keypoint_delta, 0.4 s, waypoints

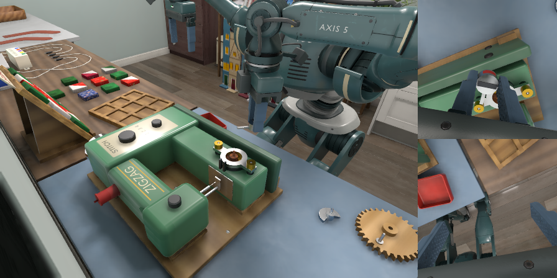R -87 235 855, 0 100 0, -53 0 85, 110. L 97 300 479, -1 100 -1, 15 -1 -99, 27. Base. Camera 471, -1 58 81, 100 1 0

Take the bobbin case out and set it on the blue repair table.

R500500500 L549520549482500532522500472 B500500499
